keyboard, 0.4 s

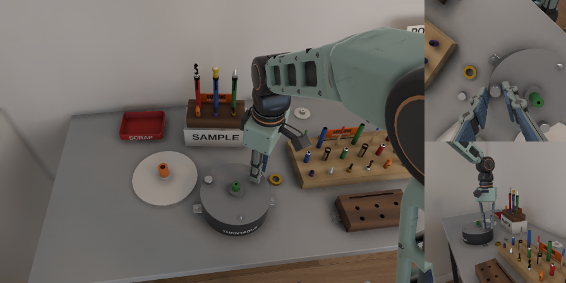R 100 602 429, 0 100 0, -50 0 -87, 27. Base. Camera 695, -1 76 65, 100 2 0

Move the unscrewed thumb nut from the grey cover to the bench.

> x16
